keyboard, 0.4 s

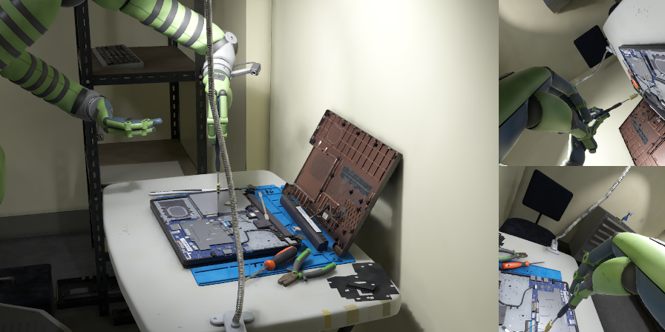R -65 399 1382, -3 94 -35, -8 -35 -93, 1, tips 17 33 147, 24 48 142, 6 50 141. L -223 397 1513, 98 0 -18, 18 -1 98, 26, tips 15 -20 147, 23 -62 144, 7 -62 144. Camera 597, 0 31 95, 100 0 0

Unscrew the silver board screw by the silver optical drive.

R> a1 f6 x1
